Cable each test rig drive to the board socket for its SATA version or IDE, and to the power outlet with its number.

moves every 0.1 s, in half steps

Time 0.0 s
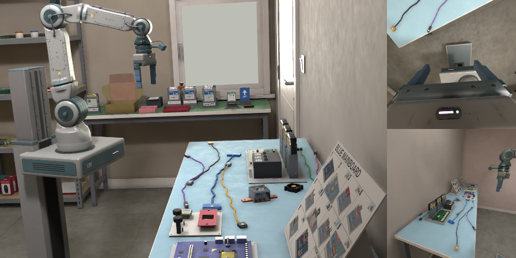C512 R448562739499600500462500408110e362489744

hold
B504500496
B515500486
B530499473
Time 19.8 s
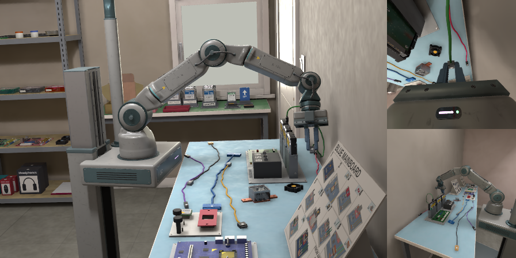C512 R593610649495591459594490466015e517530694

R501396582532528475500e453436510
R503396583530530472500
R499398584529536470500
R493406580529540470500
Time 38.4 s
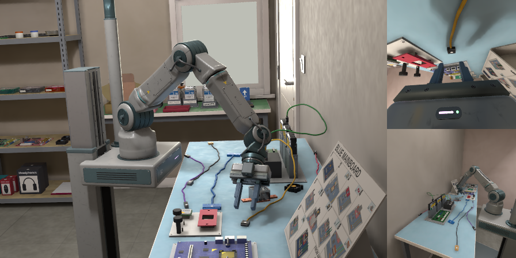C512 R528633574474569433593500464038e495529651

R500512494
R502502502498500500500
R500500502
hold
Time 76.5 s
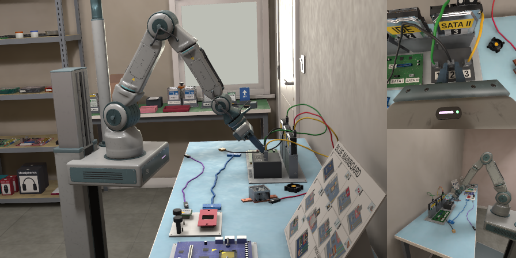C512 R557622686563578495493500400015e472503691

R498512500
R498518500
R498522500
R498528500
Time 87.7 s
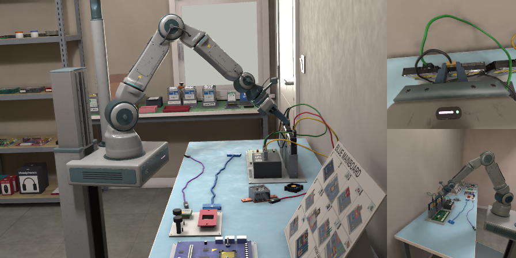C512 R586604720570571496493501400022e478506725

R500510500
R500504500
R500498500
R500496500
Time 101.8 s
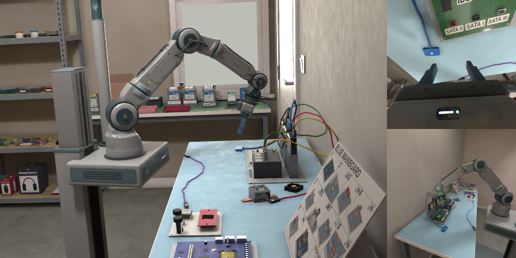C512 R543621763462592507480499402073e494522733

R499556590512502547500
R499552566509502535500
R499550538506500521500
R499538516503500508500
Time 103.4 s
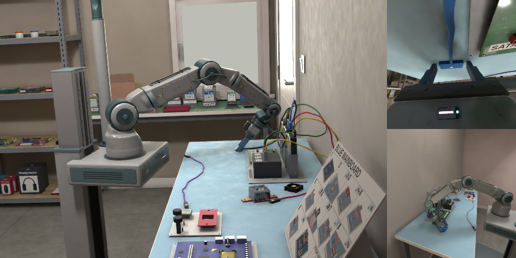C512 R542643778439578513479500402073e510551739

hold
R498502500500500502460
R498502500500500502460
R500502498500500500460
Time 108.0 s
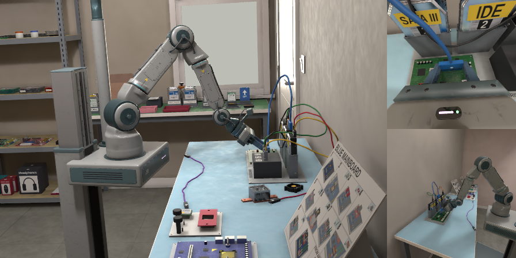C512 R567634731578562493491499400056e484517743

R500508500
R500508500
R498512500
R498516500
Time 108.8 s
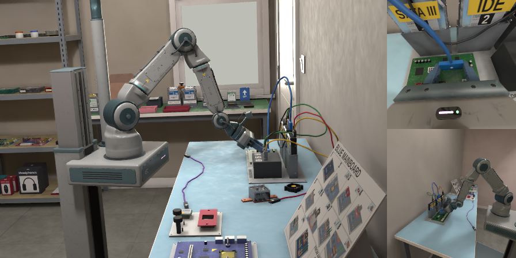C512 R568636731580560492491499400056e487520744

hold
R498518500
R500510500
R500502500
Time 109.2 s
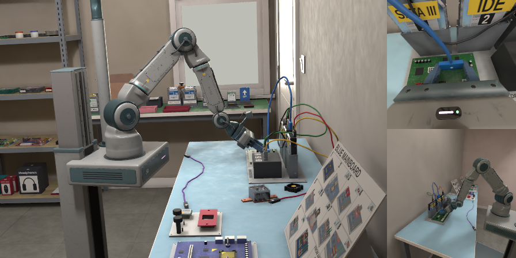C512 R568636731579561492491499400056e487520744

R500496500
hold
hold
hold
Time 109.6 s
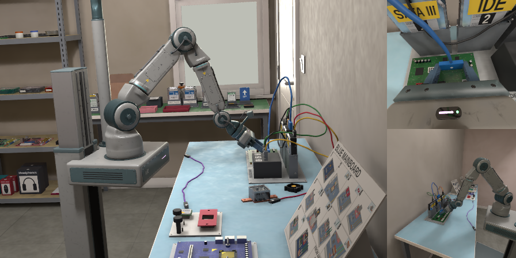C512 R568636731578563492491499400056e486519743

hold
hold
R500500500500500500500
hold
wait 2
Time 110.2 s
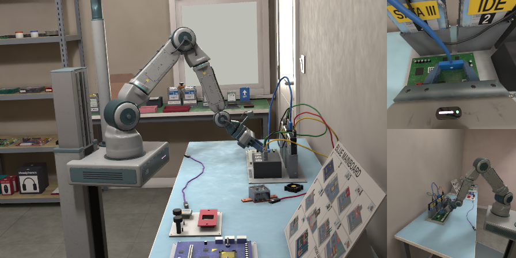C512 R568636731577563492491499400056e486519743

R500500500500500500510
R500500500500500500507
R496500500
R482490501
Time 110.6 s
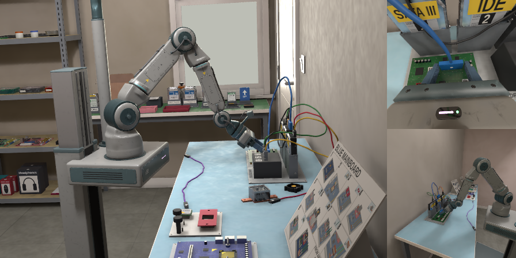C512 R567636731577563492491499400063e486519743

R461480505502502504500
R439482507505506516500
R423492506509510531500
R419506507513514541500
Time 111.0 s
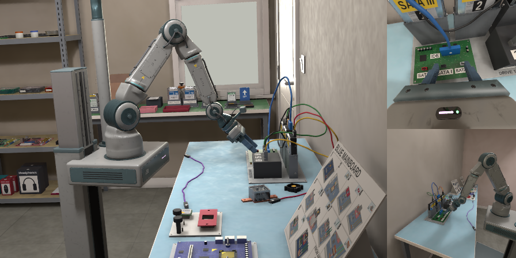C512 R553633732566575492485502401063e477511741

R417516507516518549500
R417518513520522552500
R416516517522524552500
R414512519522526550500
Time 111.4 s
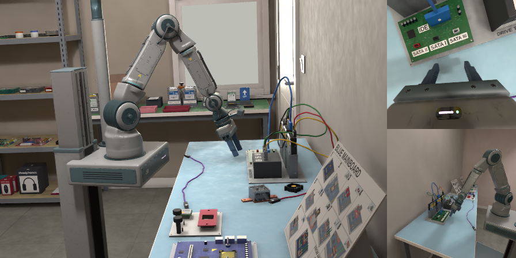C512 R535636735533594496468508406063e471506739

R414510523524528548500
R416504525524530546500
R417500527526532546465
R417496531526532546500
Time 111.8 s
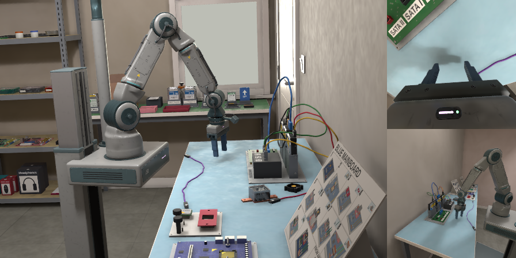C512 R519637740505600508447509415063e469504736

R419492533528530544500
R421488536531530543500
R423486538533532541500
R426482540535532539500
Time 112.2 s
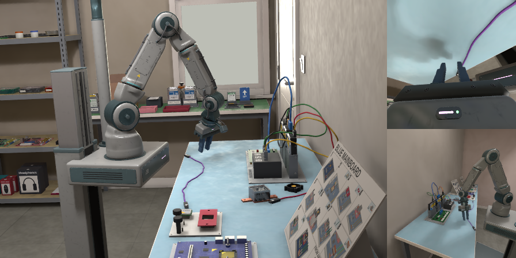C512 R500634749476591535425506434028e471503730

R428480540535530537500
R437482535533526533500
R449488532532524529500
R464506523524518520500
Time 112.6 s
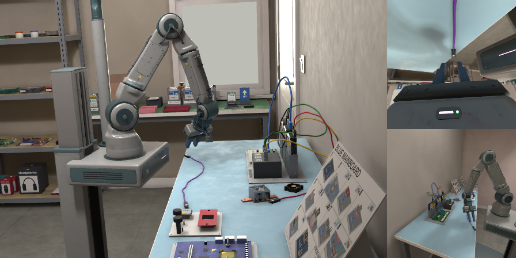C512 R487631756466573560413501450028e476505724

R477524514517510511500
R489524507509506507500
R496514502
R498504500500500500500
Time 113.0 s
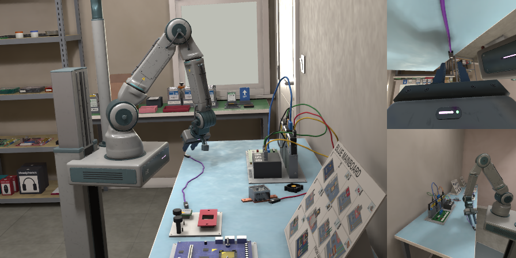C512 R485635758466568565411500454028e483510723

hold
hold
R500512500
R498526500
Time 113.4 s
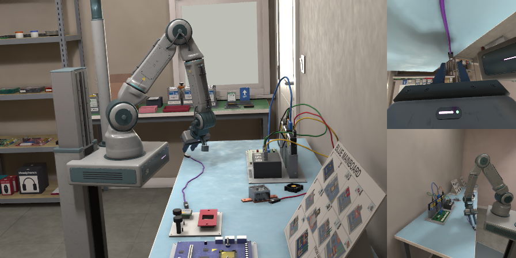C512 R485637758466568565411500454028e484510724

R498530500e525524512
R498526500500498500500
R500520502
R500514500
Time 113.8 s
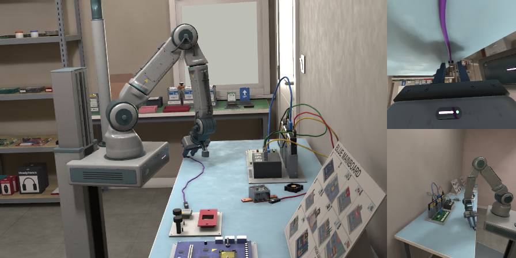C512 R485642758465568565412500453028e489515726

hold
R500502500
R500502500500500500472
hold
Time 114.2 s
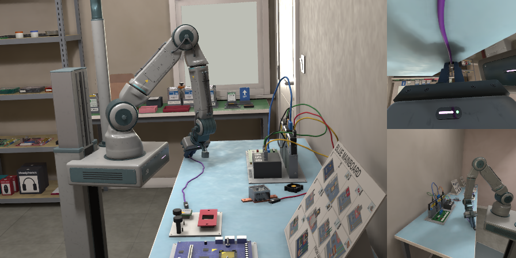C512 R484642758465568565412500453011e490516726

hold
hold
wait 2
R506480502498500498500
R516456505494498496500
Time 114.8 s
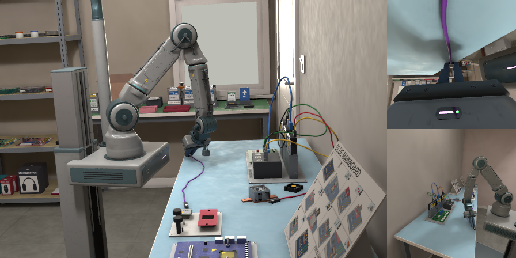C512 R486639758466569564412500453011e488514725

R527438508491492493500
R543430512487488491500
R563422517481486488500
R574418522475484484500
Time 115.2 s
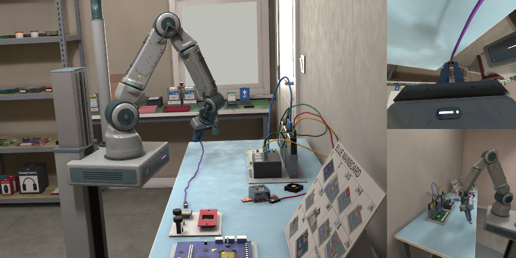C512 R497624761466579552417501445011e473503727

R582418523473482482500
R588420523474480480500
R593424522474480478500
R593426520474480476500
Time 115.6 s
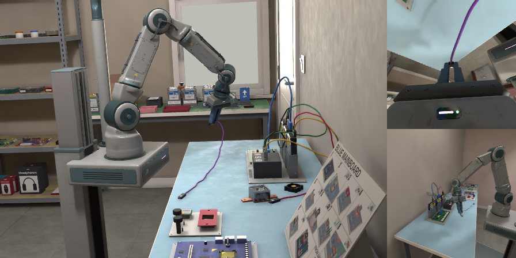C512 R516607766474592530426501433011e464500730

R595426520474478474500
R599426520474478474500
R601430516474478472500e511516537
R605432513477478468500e515520539
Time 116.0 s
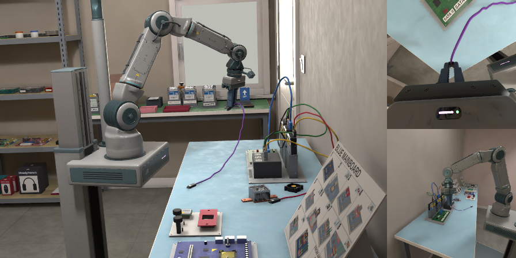C512 R538591770490599508439501421011e465502737

R610434509477476466500
R616440504475474462500
R621450494475474460500
R624462482476472456500
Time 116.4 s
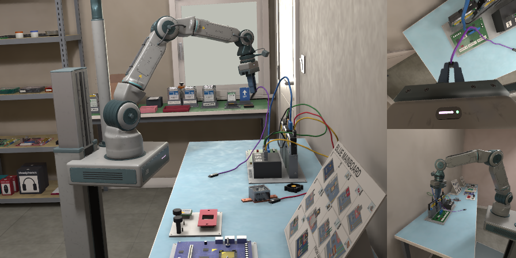C512 R563579770518598491455500411011e470507744

R623480464478470454500
R617502449480470454500
R596526428482470456500
R571544416485468459500
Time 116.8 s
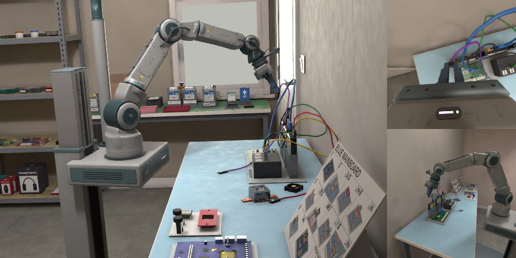C512 R586581758551585485476498403011e473510745

R535548415491470465500
R509548420494474473500
R493544435497484484500
R490538453499492492500
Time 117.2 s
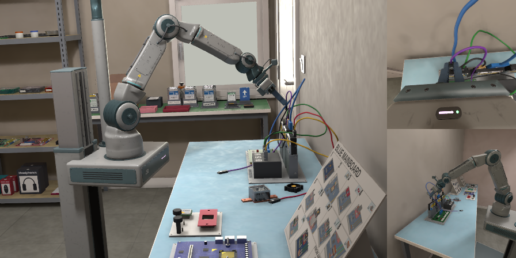C512 R588590743567574492492497400011e471506739

R492524471
R497514486
R499506494
hold
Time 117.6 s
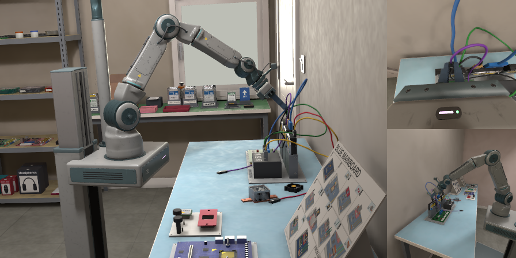C512 R588593741567573492492497400011e472506738

hold
hold
hold
hold
R486480503
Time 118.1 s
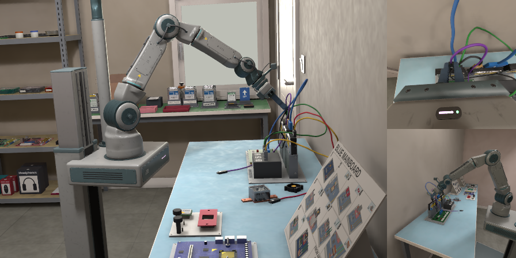C512 R587592741567574492492497400011e472506738

R467462505
R447456506
R433462505
R426472502
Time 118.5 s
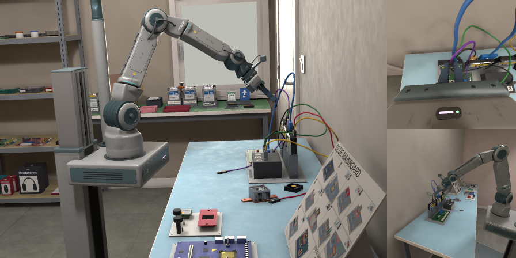C512 R575584742568573493492497400011e461500736

R424480500
R434488497
R446494494
R468498493
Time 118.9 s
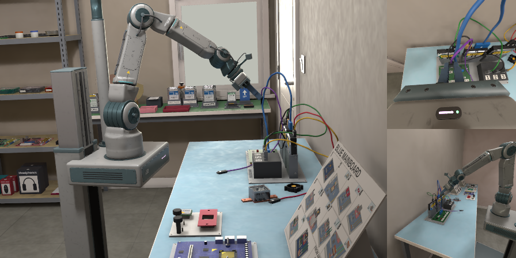C512 R562581741568573492492497400011e448495733

R488498495
R498500498
hold
hold
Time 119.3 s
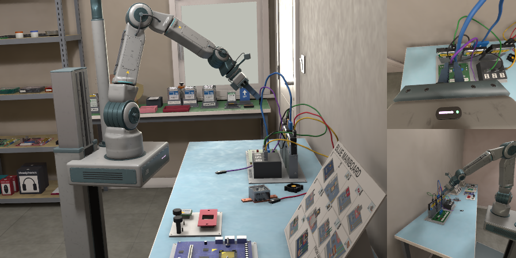C512 R561581741567573492492497400011e446494732

hold
hold
hold
hold
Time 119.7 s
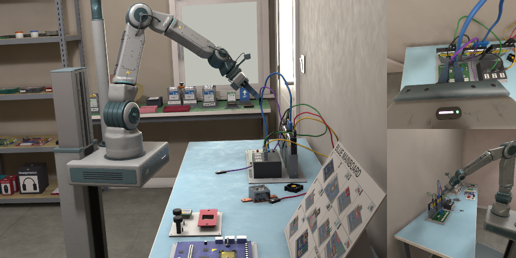C512 R561581741567573492492497400011e446494732

R478500494
R459498487
R460494469
R482492452
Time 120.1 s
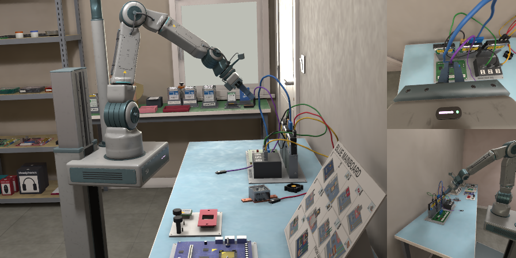C512 R555581736568573492492497400011e441492728

R516492453
R543490465
R560490481
R567490491
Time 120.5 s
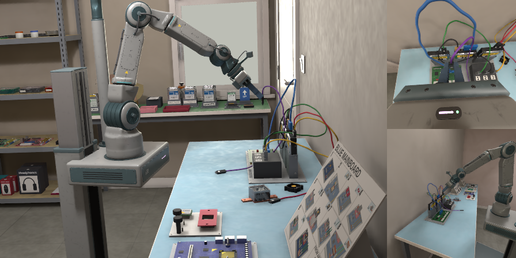C512 R562579730567574492492496400011e446493726

R566490499
R566492505
R563494517
R560494527
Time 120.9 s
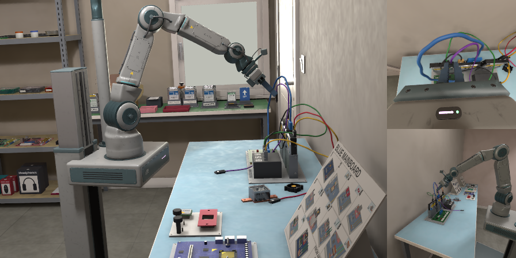C512 R578577732567574492492497400011e458497729

R557494535
R553500540
R545516540
R535532533
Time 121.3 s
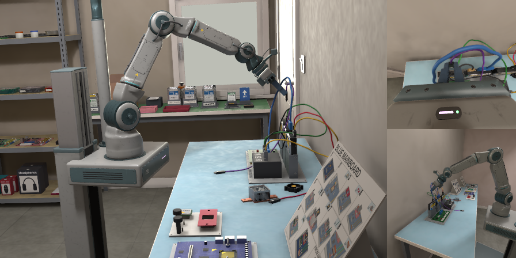C512 R589579740567574492492497400011e467502734

R523548518
R510558505
R494554496
R483544493498500500500
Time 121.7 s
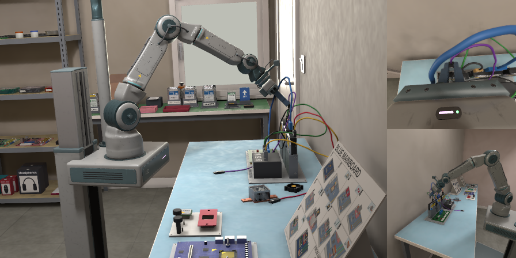C512 R590591741567573492492496400011e473507739

R480526494
R486510497
R494502498
hold
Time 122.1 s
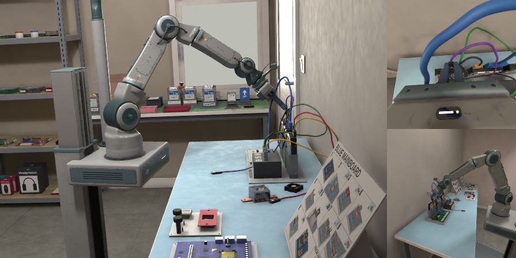C512 R588593740567573492492496400011e472507740

hold
hold
hold
hold
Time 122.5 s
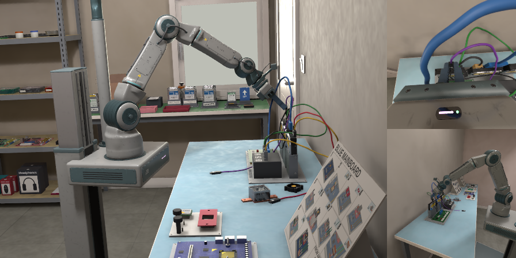C512 R588593741567573492492496400011e472507740

hold
R508498499
R514498497502498500500
R516504497
R514510497
